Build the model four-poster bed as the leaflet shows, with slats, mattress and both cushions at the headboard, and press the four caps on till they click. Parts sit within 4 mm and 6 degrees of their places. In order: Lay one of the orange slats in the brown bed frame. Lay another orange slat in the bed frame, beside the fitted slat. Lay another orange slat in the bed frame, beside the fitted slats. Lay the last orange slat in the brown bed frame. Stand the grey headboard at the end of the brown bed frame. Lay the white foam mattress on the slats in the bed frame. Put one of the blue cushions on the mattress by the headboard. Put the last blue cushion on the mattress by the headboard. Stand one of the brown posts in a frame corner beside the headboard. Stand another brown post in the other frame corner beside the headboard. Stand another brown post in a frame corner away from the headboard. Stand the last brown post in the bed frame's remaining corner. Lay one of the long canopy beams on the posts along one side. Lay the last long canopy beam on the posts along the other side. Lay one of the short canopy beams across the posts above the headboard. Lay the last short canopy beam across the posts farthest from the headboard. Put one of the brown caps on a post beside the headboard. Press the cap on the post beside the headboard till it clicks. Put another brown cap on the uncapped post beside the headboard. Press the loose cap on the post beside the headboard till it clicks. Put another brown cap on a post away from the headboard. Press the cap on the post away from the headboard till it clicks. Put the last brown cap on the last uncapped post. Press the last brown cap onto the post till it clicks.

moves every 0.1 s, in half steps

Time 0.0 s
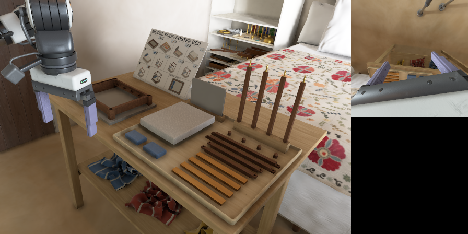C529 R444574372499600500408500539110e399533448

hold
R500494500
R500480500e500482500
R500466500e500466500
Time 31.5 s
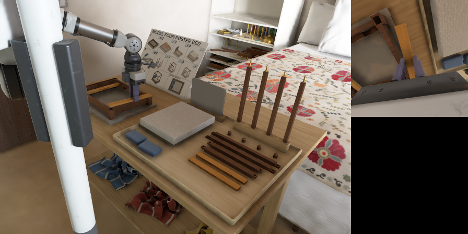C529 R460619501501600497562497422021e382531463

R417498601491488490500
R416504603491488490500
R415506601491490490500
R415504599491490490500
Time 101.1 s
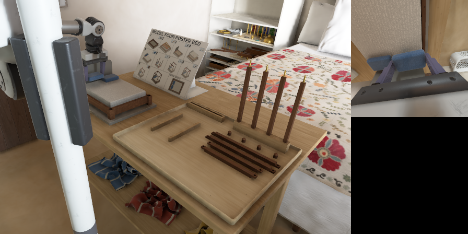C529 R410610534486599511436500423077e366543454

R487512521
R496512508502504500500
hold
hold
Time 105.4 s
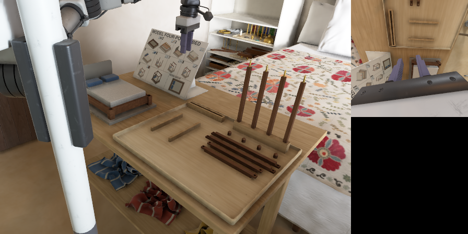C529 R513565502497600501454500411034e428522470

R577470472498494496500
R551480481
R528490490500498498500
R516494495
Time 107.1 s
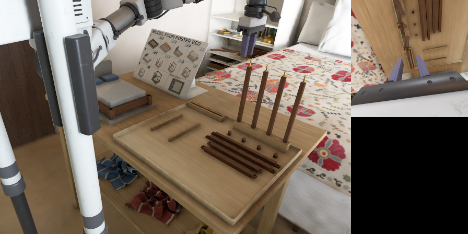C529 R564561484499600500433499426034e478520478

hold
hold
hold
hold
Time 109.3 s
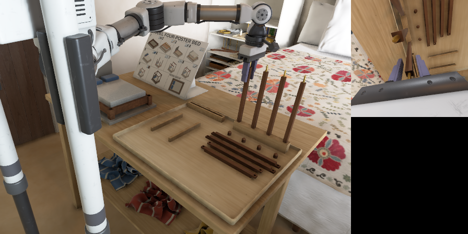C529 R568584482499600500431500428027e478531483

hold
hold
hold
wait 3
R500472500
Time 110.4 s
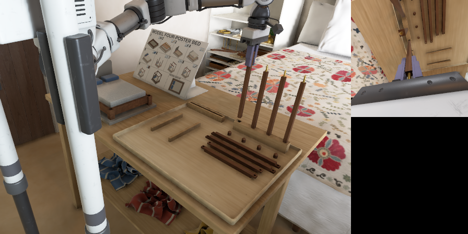C529 R568567483499600500431500428013e479523480

R428446544
R403474563
R392488570
R388494572
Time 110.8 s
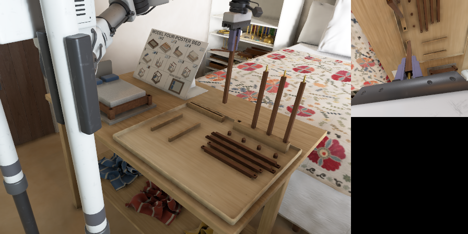C529 R550559494500600500431500428013e462519486

R386496572
R386496572
R386496572
R388494572
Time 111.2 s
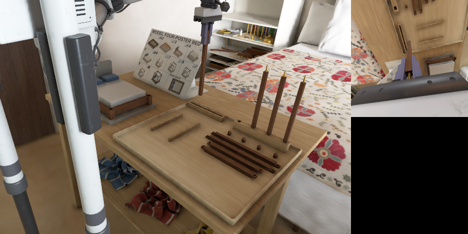C529 R529559507500600500431500428013e440519490

R388494572
R388494572
R388494572
R386494572
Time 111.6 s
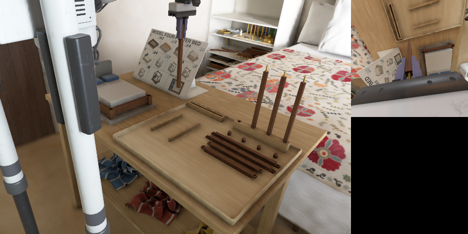C529 R503557524500600500430500428013e422521489

R386494572
R388494572
R388494572500498502500
R388494572
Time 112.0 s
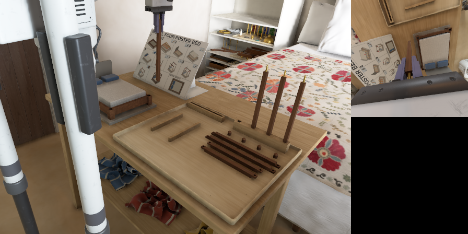C529 R479556539500600500431500428013e410522486

R388494572
R386494572502500500500
R386494572
R386496572
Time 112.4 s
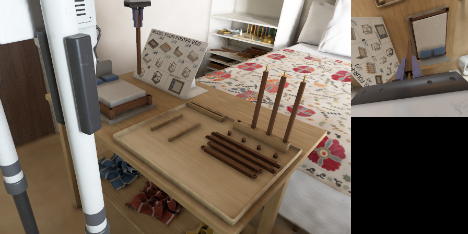C529 R456555554500600500431500428013e404522484

R388498572
R390500572
R394504570
R415528557
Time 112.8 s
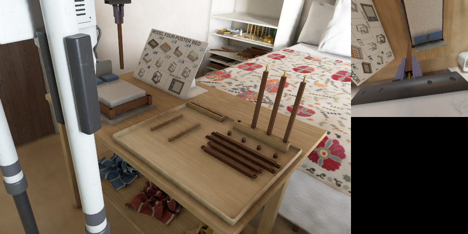C529 R432555568500600500431500428013e407522485

R440552541
R469560524
R490552509
R500534500
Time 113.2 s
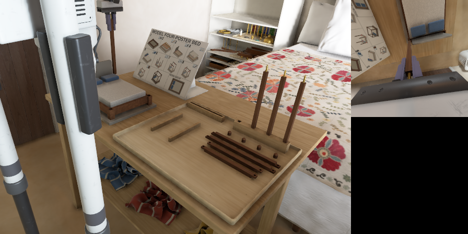C529 R424566574500600500431500428013e407527487

R500520500
hold
hold
hold
hold
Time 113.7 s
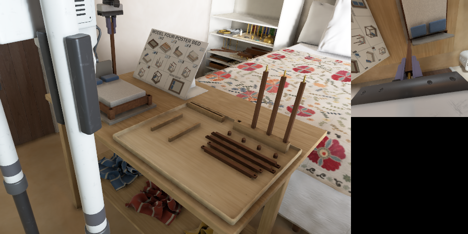C529 R424568573500600500431500428013e406529487

R502500500
R500504498
R500512496
R498518496
R500520498
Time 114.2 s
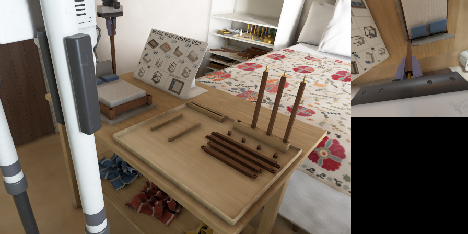C529 R424571573500600500431500428013e404530486

R500514500
hold
R500502500
hold
hold
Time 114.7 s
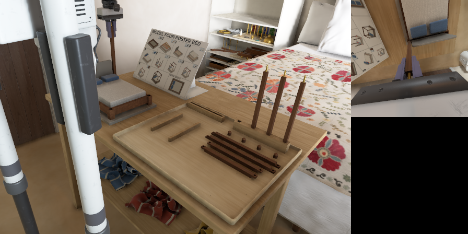C529 R424573573500600500431500428013e404531486

R500514500
R500530502498500500500
R500540502
R502538502
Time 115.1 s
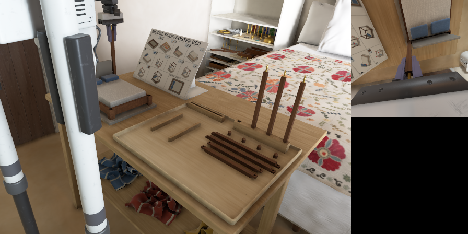C529 R424579573499600500431499428013e404533487

R500530500
R500520500
R500510500
hold
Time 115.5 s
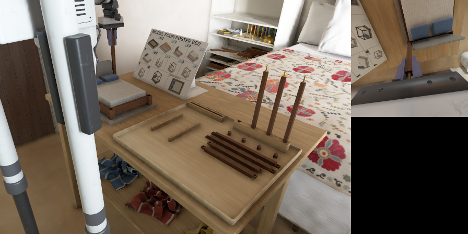C529 R424582573499600499431499428013e403536487

hold
R500500500
R500500500500500500521
hold
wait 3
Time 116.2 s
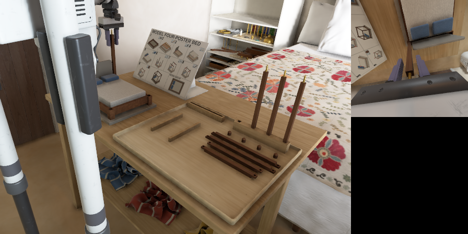C529 R424582573499600499431499428034e403536487

hold
hold
hold
hold
hold
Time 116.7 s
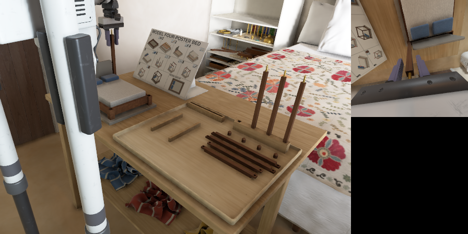C529 R424582573499600499431499428034e403536487

R500472500
R502440498
R508410494
R519404487
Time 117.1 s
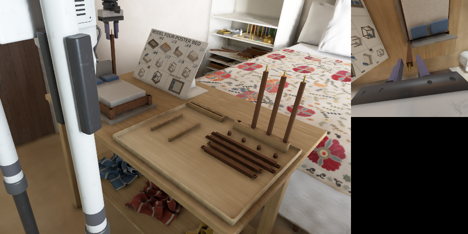C529 R424574573499600500431499428034e405530486

R550428467
R581466447
R600492432
R610500428
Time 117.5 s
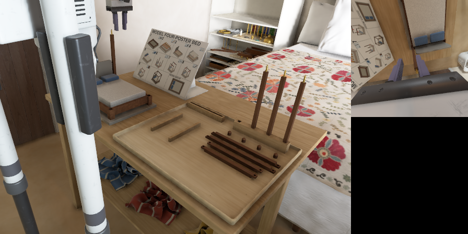C529 R439562564499600500431499428034e402525484

R612502424e492486492
R614504424e504482496
R614504424
R614504426
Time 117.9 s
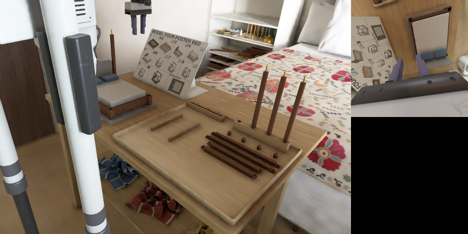C529 R459562550499600500431499428034e403523483

R614504426
R612504424
R612502424
R612502426
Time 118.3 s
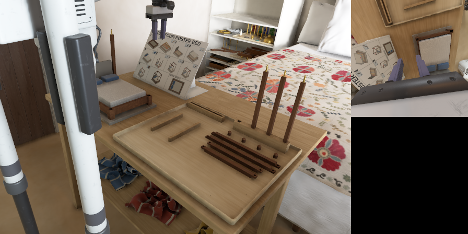C529 R485563533499600500431499428034e411521486

R612502426
R612502428
R612502428
R612502426
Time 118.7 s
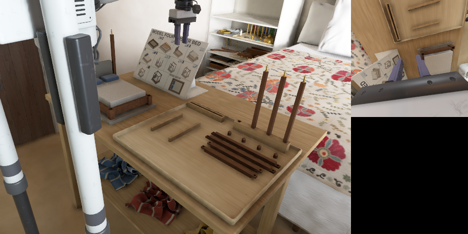C529 R506563520499600500431499428034e425519489

R612502426
R612502426
R612502428500500498500
R610502426
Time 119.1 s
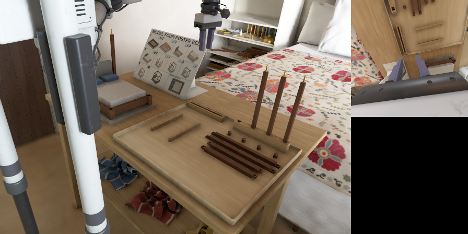C529 R529564504499600500431499428034e444518489

R610502426
R612500426
R612500428
R612502428
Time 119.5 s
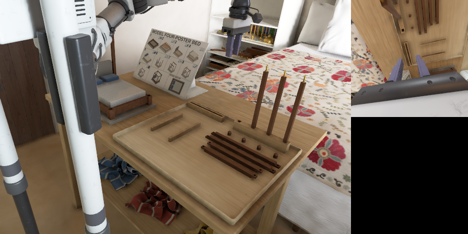C529 R552564489499600500431499427034e466518484

R610502428
R602502430
R579500446
R554502465
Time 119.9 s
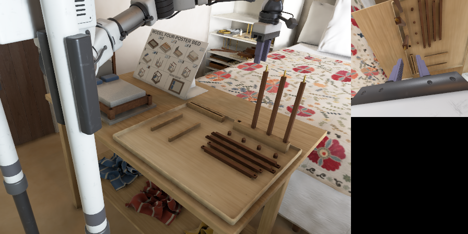C529 R576564473498600500431499428034e487519474

R531500482
R516500491
R506500498
hold
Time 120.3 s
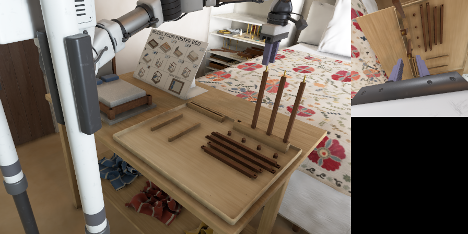C529 R580564471499600500431499428034e491520471

hold
R500500500
R500504500
R500520500
R498542500
R500562500
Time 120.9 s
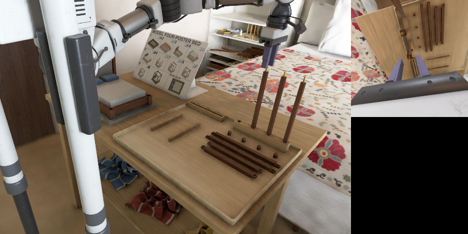C529 R580568471499600500431499428034e491522472

R500570500
R500562500
R500548500
R500534500
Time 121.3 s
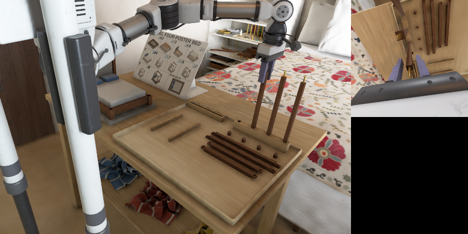C529 R580581471499600500431499428034e490528474

R500524500
R500512500
hold
hold
R500500500500500500472
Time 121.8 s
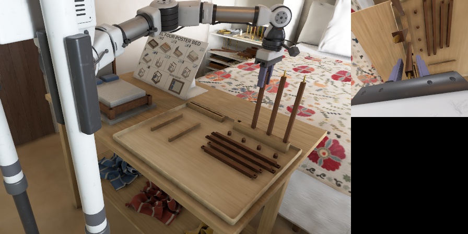C529 R580584471499600500431499428034e490529475

hold
hold
hold
hold
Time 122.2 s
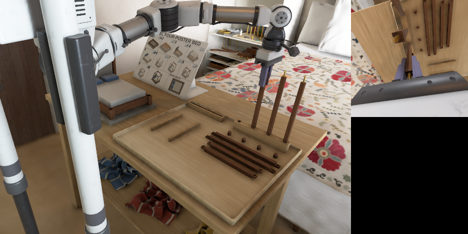C529 R580584471499600500431499428013e490529475

hold
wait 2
R500472500
R500440500
R498404500
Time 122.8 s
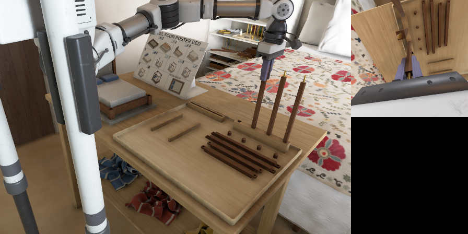C529 R580576471499600500431499428013e490526474

R488390503
R457406512
R421436526
R394464538500500500500
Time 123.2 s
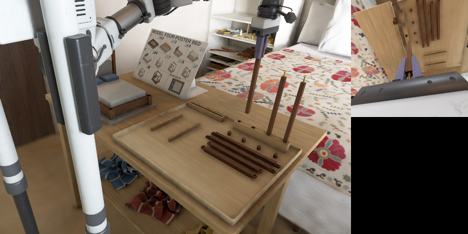C529 R569559474500600500431500428013e483517475

R380478543
R372482543
R370482543
R372484543
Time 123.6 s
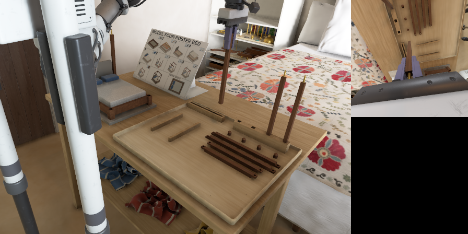C529 R544555483500600500431500428013e458513485

R372484543
R372484543
R372482543
R372482543
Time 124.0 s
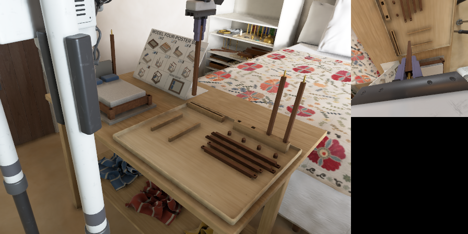C529 R521552491500600500431500428013e432513487

R372484545
R372484545
R372484543
R374482543
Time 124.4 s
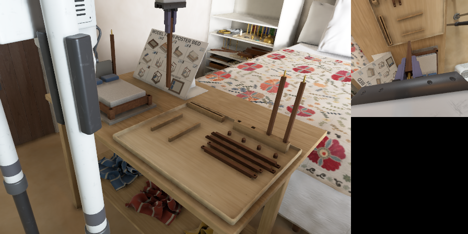C529 R491547501500600500431500428013e409515483

R374482543
R374482543e411496453
R372482543e417478441
R374480543e425486442
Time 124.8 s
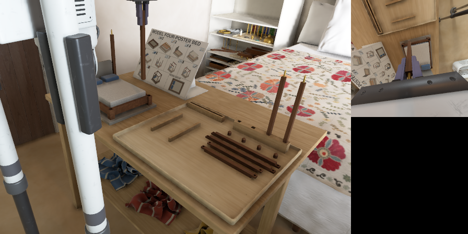C529 R465544510500600500431500428013e390514473

R374482543e435502452
R374484543500500502500e443490447
R374482543e451482445
R374480543e459492454
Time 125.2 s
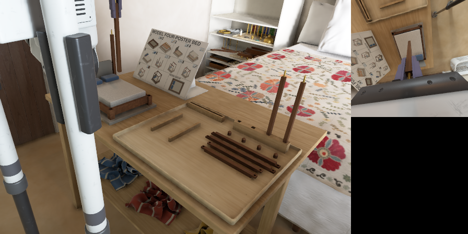C529 R439540518500600500431500428013e378513462

R374480543
R376482545
R376482543e482484467
R374482543e490476470
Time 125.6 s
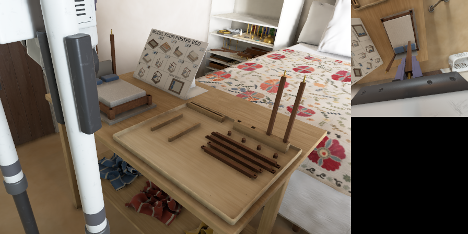C529 R416537526500600499431500428013e372513456

R374482543500498502500e497484484
R380492543
R394512538
R433558524
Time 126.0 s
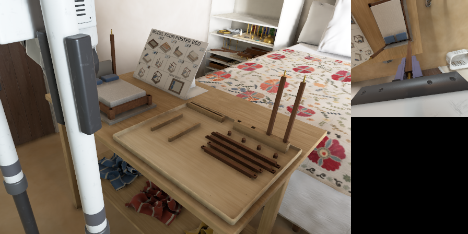C529 R390537535500600499432499427013e371512454

R473602512
R496626504
R502624502e471542482
R502598500e481520483
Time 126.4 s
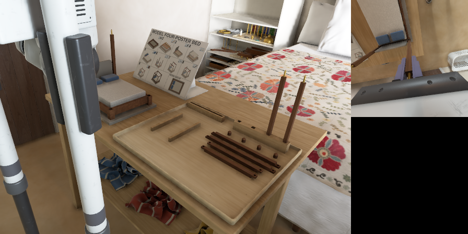C529 R388561536499600499431499427013e365522451

R500564500
R500536500
R502520500
R502508500
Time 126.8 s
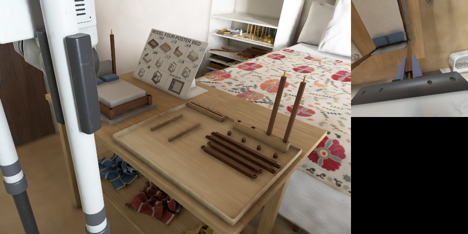C529 R388569535500600499431499427013e363525450

hold
hold
R500506504500502500500
R502514506
R502518504
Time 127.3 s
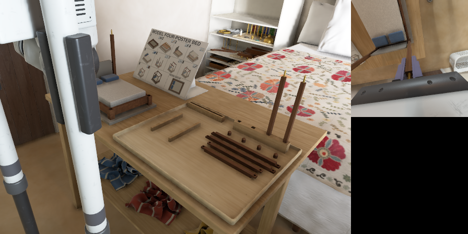C529 R388569536500600499431499428013e363526451

R502516500
R500510500
R500504500
hold
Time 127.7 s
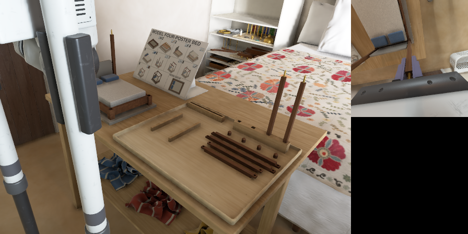C529 R389572536500600499431499428013e363527451

hold
R500516500
R500530500
R498540500
R498538500
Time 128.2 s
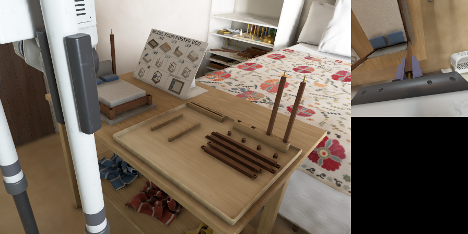C529 R389577536500600499431499428013e362529451

R498530500
R500520500
R500510500
hold
